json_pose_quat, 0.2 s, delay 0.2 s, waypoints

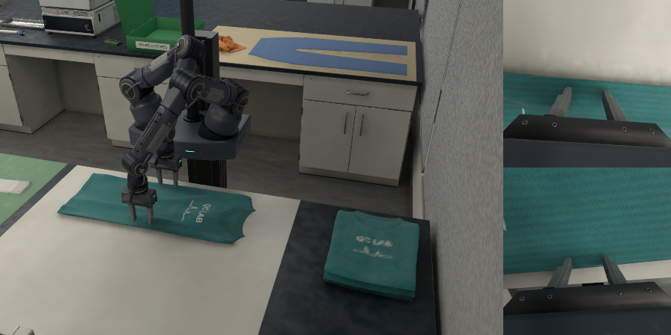R 302 11 35, 0 -1 -100, 1 -100 1, 53. L 534 12 32, 0 0 -100, 0 -100 0, 53. Base. Camera 1796 743 1128, -82 -22 -53, -26 97 0
{"right": {"position": [0.302, 0.011, 0.035], "rotation": [0.003, 1.000, 0.003, -0.002], "gripper": 0.053}, "left": {"position": [0.534, 0.012, 0.032], "rotation": [0.000, -1.000, -0.001, -0.002], "gripper": 0.053}, "base": [0.000, 0.000, 0.000]}

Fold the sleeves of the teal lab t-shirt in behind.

{"right": {"position": [0.302, 0.012, 0.027], "rotation": [0.004, 1.000, 0.007, -0.001]}, "left": {"position": [0.534, 0.011, 0.024], "rotation": [0.000, -1.000, -0.004, -0.001]}, "base": [0.001, 0.000, -0.001]}
